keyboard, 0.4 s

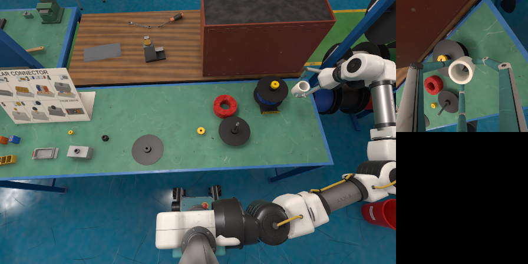R 486 783 525, -19 92 34, 37 38 -84, 52, tips 0 -29 197, 30 17 199, -29 17 199. Base. Camera 984, -1 93 36, 100 1 0

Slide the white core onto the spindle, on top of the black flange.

> a83 s43 k1 q6 l1 x15
